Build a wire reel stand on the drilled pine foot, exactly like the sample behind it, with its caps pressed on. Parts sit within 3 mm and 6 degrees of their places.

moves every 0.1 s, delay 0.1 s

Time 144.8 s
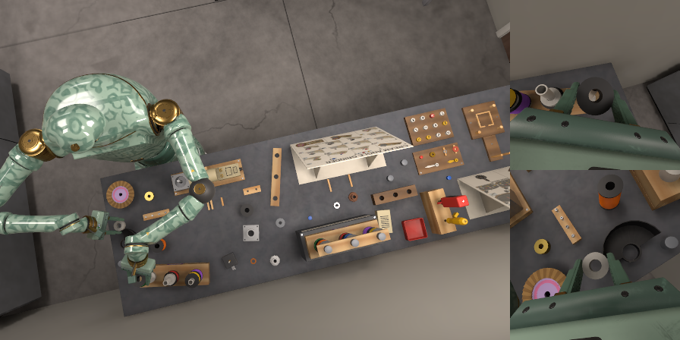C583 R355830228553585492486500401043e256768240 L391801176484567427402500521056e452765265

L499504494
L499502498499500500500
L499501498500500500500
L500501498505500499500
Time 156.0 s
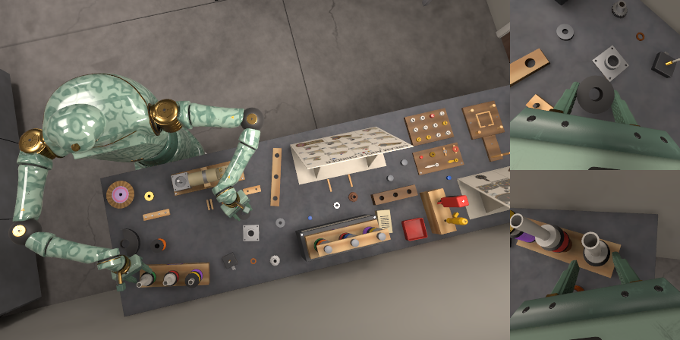C583 R384820179529584455416500446073e302762227 L488829242535584458424499435057e495771332

R504503524501493500500 L459479468497514499500
R513514527500490500500 L459481467496515499500
R516517532500488500500 L459481468497515499500e492490468
R516518535500487500500 L458479468497514499500e490489467
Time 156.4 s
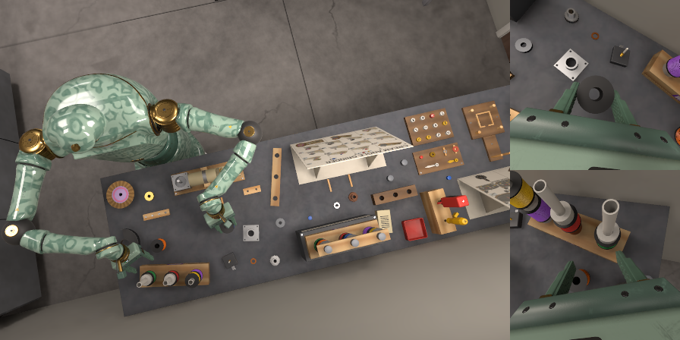C583 R386822191534584459423500437074e298760227 L471820227526582449412499453057e494768319

R516518533500487500500 L457479468496514499500e489489469
R514516528501489500500 L458480468496515500500
R510512523501491500500 L458481469497515500500
R506507514500495500500 L458480469497515499500
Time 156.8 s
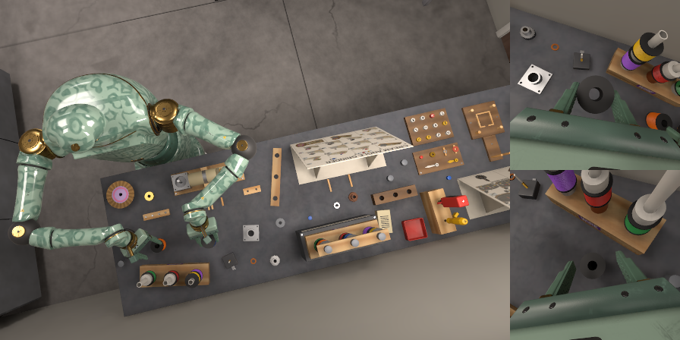C583 R393829204541585466435500424074e300764227 L453812213515579440404498474057e489763304

R502502505500498500500 L457480469496515499500
R500500502 L457480469496515499500
L459481470496514499500
L465483474497512500500
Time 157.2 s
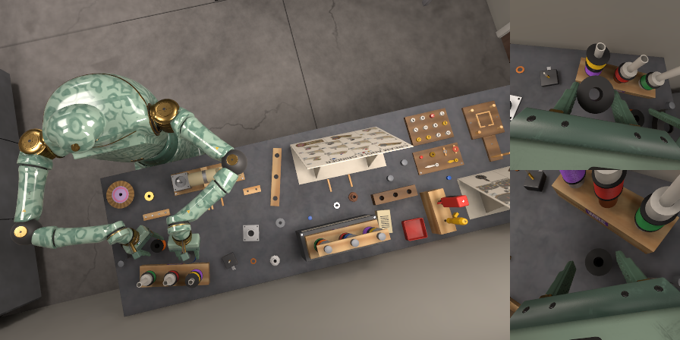C583 R394830207542585467438500422074e301766227 L435803198502576435400500496057e481761290

L473487481498509500500e484495483
L486492490498505500500e492497492
Le498499498
hold
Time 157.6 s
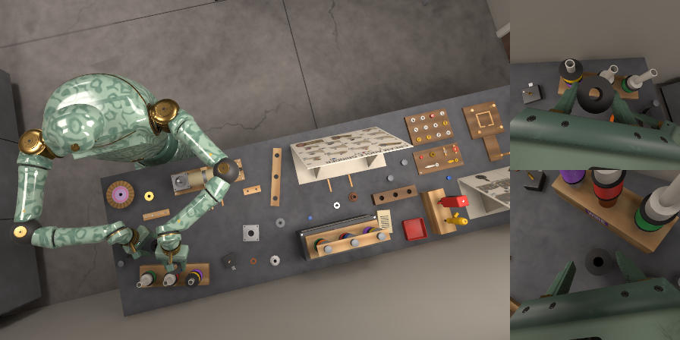C583 R394830207542585467438501422074e301766227 L425799191495574433400500507057e474759282

hold
hold
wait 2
L501499501
hold
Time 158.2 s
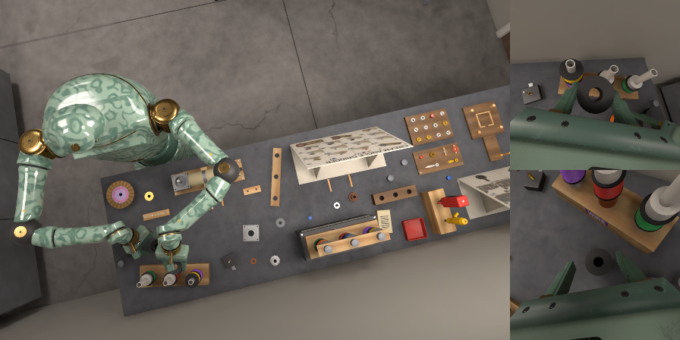C583 R394830207542585467438501422074e301766227 L425799191495574433400500507057e474759282

hold
hold
R501513498
R502526495
R502530496e506517500
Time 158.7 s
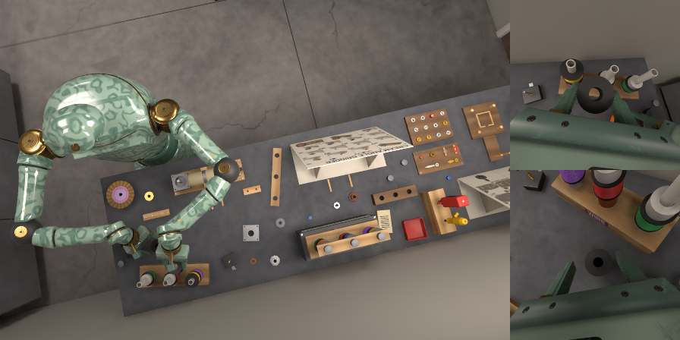C583 R394832206542585467438500422074e301767226 L426799191495574433400500507057e474759283

R501527499
R500517501
R499508501
R500503500
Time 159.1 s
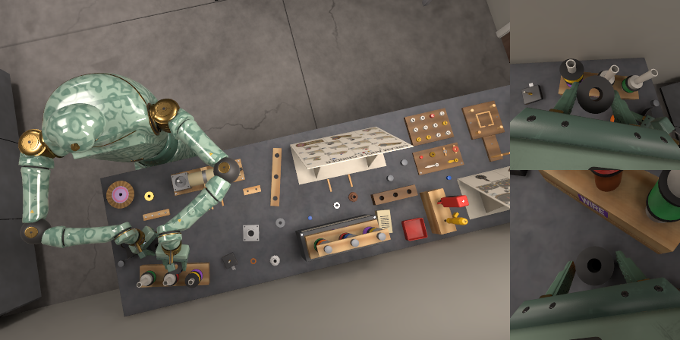C583 R394844205541585468438500422074e303774227 L426799191495574433400500507057e474759283

hold
hold
R499499501499500500460
R499499501499500500460
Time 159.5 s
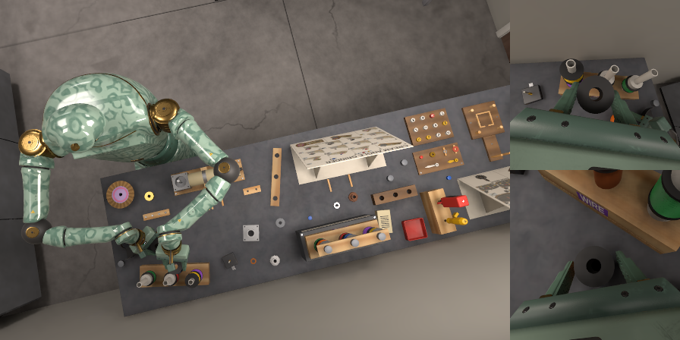C583 R394845205542585467438500422074e303775227 L426799191495574433400500507057e474759283

R500499500500500500460
R500499500500500500490
R500499501500500500490
R500499501500500500490
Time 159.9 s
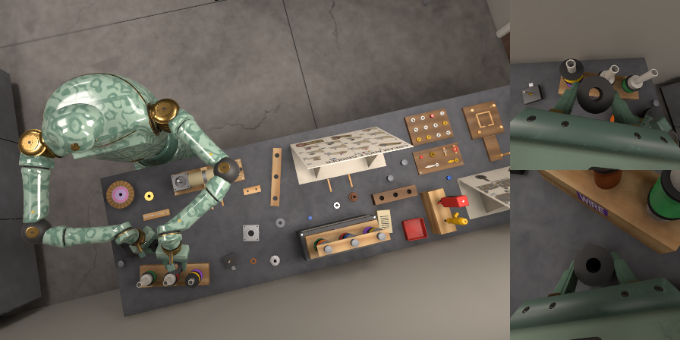C583 R394845205542585467438500422057e303775227 L426799191495574433400500507057e474759283

hold
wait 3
R499490501
R499480501
R500474501
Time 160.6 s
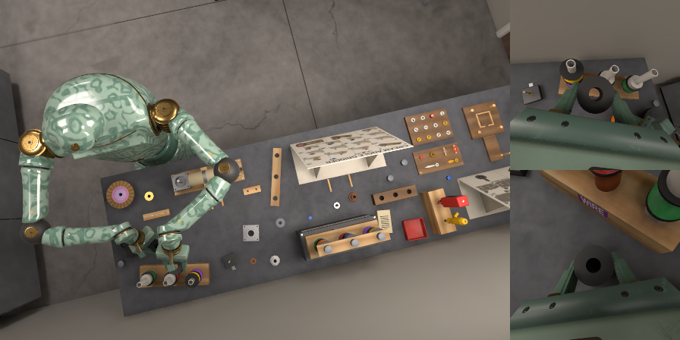C583 R394842205542585467438500422057e303774227 L426799191495574433400500507057e474759283

R499471500
R492466495499502499500
R485461489498505498500
R479462483497507498500
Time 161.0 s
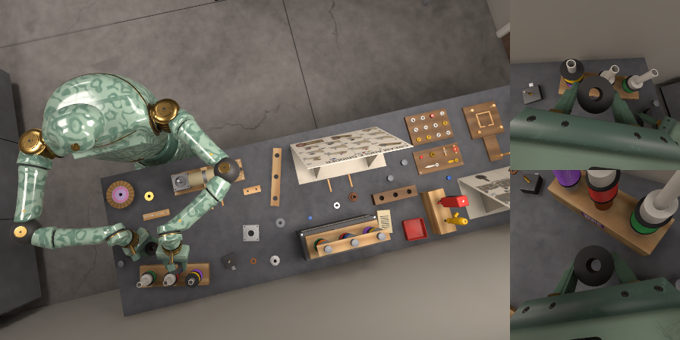C583 R392829203542584465436500423057e300766227 L426799191495574433400500507057e474759283

R476465479496509497500 L496499500
R474467478496510496500 L481499497500495499500
R473466477496510496500 L467499495500490499500
R472467477496510497500 L471498496499492499500
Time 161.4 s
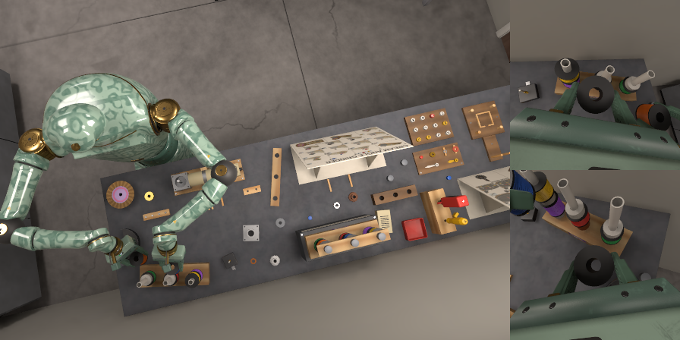C583 R382814194540580455426500433057e290758228 L420799190499574433400500502057e472758280

R473468478496510497500 L485499499499496500500
R479472482496509497500 L496499501
R484478487497507498500
R490487493
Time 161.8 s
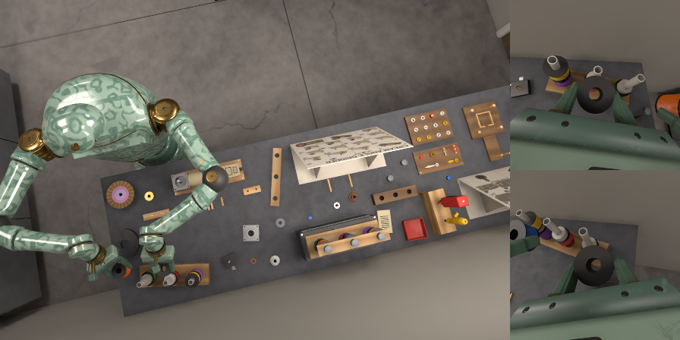C583 R372801185537575446417500443057e281753231 L414799189503574433400500496057e465756275

L499499500
R500499500499500500500
L500499501
hold
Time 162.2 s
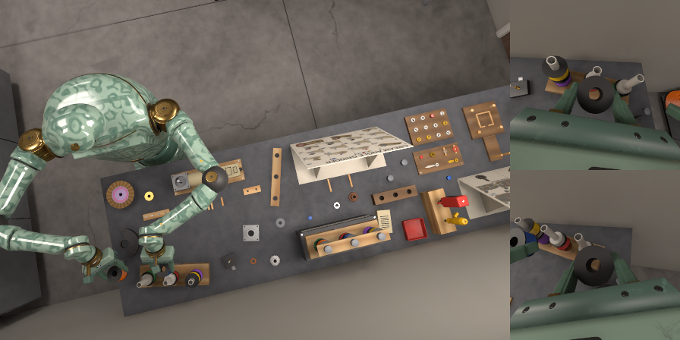C583 R370799183536575444416500445057e280752232 L414799188503574433400500496057e465756275

R500498502
Re500496501 L500499499
L500501488497500500500
L500503476493500500500
L500503471491500500500
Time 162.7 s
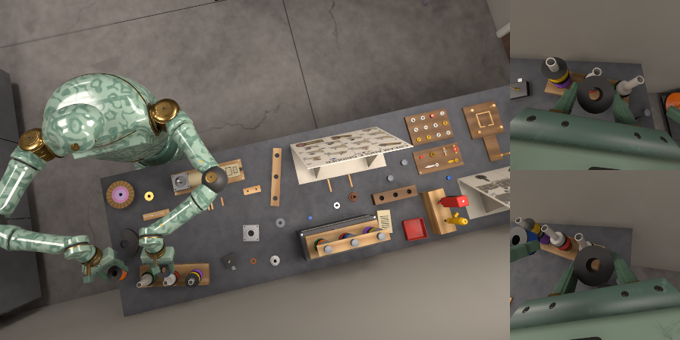C583 R370799184537574444416500445057e280751232 L414799186503573432400500496057e464757274

L500503473491500500500
L500503483493500500500
L500503494
L500502498
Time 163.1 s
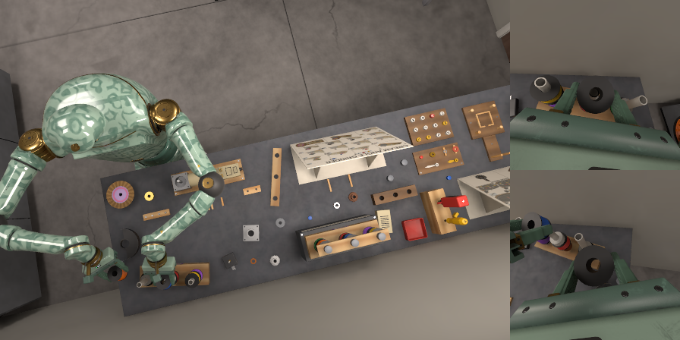C583 R370799183536574444416500445057e280751232 L415802175503565424400500496057e461762270

L500501498501500500500
L500501498506500500500
L500502500510500500500
L500502501513500500500
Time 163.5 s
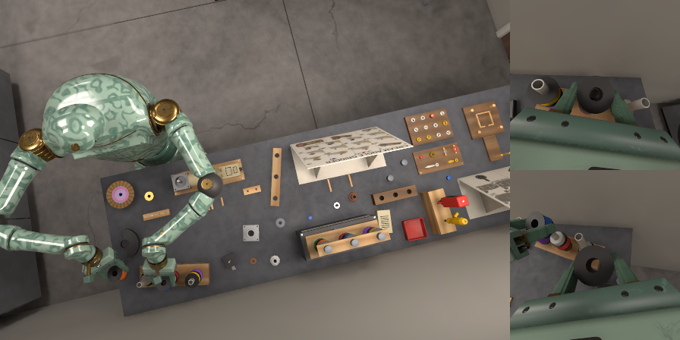C583 R370799183536574444416500445057e280751232 L415803174503567426400500496057e459763269

L500502501514500500500
L499503500514500500500
L499504500512500500500
L499502501507500500500
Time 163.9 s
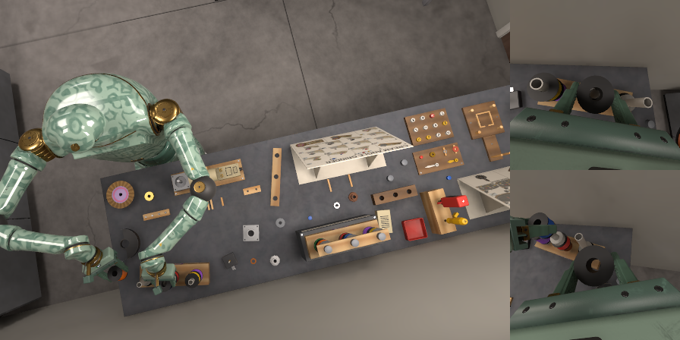C583 R370799183536574444416500445057e280751232 L415805174502581442400500496057e453761266

hold
hold
L501498501500499500500
hold
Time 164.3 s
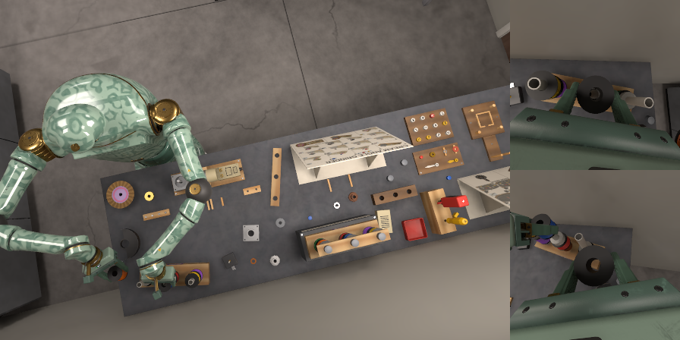C583 R370799183536574444416500445057e280751232 L415806174502585447400500496057e450761265

L500499501500500500500
L500502501
L499514502
L499527502e502511500
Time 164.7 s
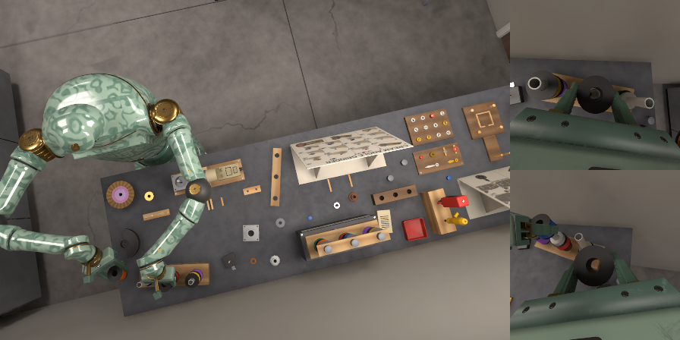C583 R370799183536574444416500445057e280751232 L415806174502585447400500496057e450761265

L500526501e502510500
L500516501
L500507502
hold
